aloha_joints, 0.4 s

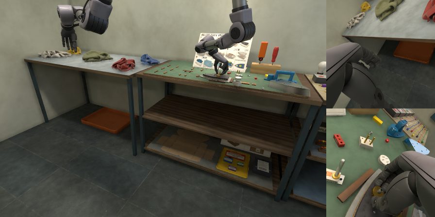R joints -19 10 95 -18 -101 132, 202 -426 833, 0 0 -100, -65 -76 0, 18, tips 15 30 124, 22 64 125, 5 63 125, -12 43 56, -28 40 51. L joints 21 21 80 23 -65 -4, 592 425 985, 0 0 -100, -100 0 0, 96, tips 15 12 123, 26 -105 124, 5 -106 125, -16 -106 122, -40 -102 103. Torso joints 611. Base. Camera -694 491 1141, 80 -43 -43, -47 -88 1
[0.370, 0.370, 1.399, 0.394, -1.136, -0.068, 1.00, 0.015, 0.012, 0.123, 0.026, -0.105, 0.124, 0.005, -0.106, 0.125, -0.016, -0.106, 0.122, -0.040, -0.102, 0.103, -0.331, 0.172, 1.660, -0.312, -1.766, 2.302, 0.19, 0.015, 0.030, 0.124, 0.022, 0.064, 0.125, 0.005, 0.063, 0.125, -0.012, 0.043, 0.056, -0.028, 0.040, 0.051, 0.611, 0.000, 0.000, 0.000]

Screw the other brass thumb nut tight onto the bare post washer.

[0.370, 0.370, 1.399, 0.394, -1.136, -0.068, 1.00, 0.015, 0.012, 0.123, 0.026, -0.105, 0.124, 0.005, -0.106, 0.125, -0.016, -0.106, 0.122, -0.040, -0.102, 0.103, -0.333, 0.176, 1.661, -0.307, -1.764, 2.299, 0.28, 0.015, 0.025, 0.124, 0.022, 0.068, 0.125, 0.005, 0.067, 0.125, -0.012, 0.043, 0.056, -0.027, 0.040, 0.051, 0.611, 0.000, 0.000, 0.000]
